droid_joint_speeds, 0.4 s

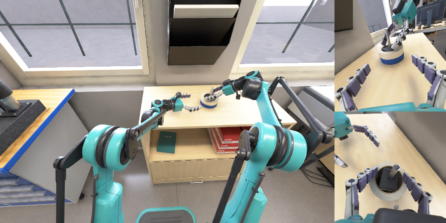R joints 26 35 96 46 80 -84, 710 -308 481, 47 56 -69, 79 -61 4, 88. L joints -15 36 124 79 55 96, 673 -208 465, 34 -93 -15, -94 -35 0, 114. Torso joints 9. Camera 52 -1 967, 73 -4 -68, -5 -100 0

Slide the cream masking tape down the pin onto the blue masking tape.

[0.03, 0.27, -0.18, 0.05, 0.32, 0.28, 0.27, 0.00, 0.00, 0.00, 0.00, 0.00, 0.00, 0.02, 0.000]
